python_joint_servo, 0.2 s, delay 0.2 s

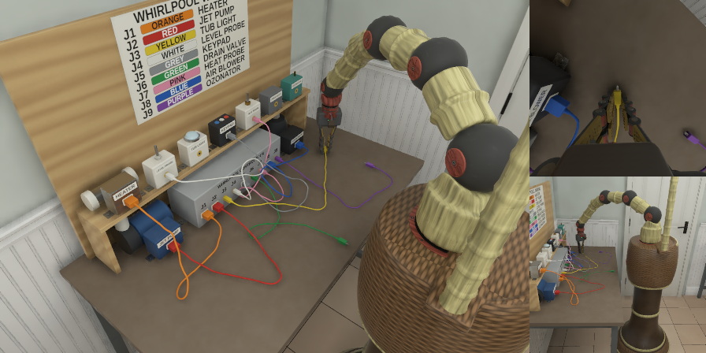R joints 39 64 20 54 0 42 13, 609 -462 862, 0 0 -100, -78 -62 0, 13. Torso joints 416. Base. Camera 1 693 1777, 48 -60 -64, -78 -62 -1
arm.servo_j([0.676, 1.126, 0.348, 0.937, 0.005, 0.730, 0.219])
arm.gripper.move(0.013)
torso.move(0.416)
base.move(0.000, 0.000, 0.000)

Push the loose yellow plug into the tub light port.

arm.servo_j([0.685, 0.966, 0.392, 1.071, 0.005, 0.709, 0.210])
arm.gripper.move(0.000)
